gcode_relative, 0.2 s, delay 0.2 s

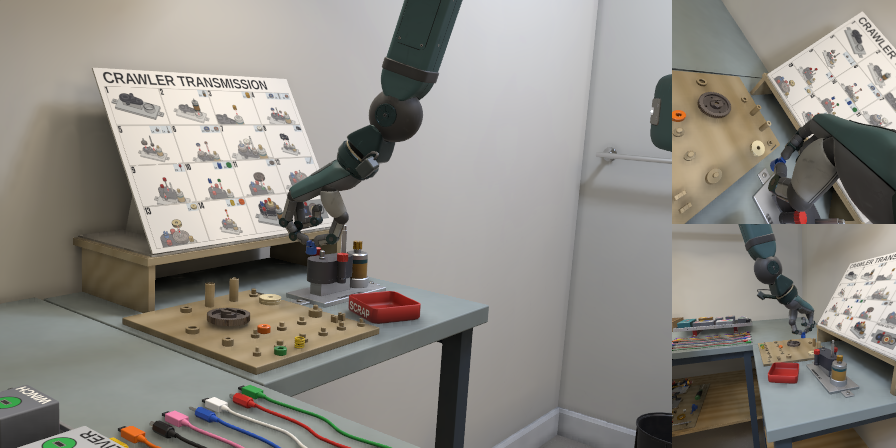R 615 -25 101, 4 -8 -100, 100 4 4, 2, tips 18 34 107, 18 58 108, 6 45 63. Base. Camera 125 1036 336, 39 -91 -17, -92 -40 5

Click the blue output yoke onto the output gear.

G91 G1 X4.9 Y-21.3 Z-1.9 A-0.3 B0.1 C-1.8 S0.0
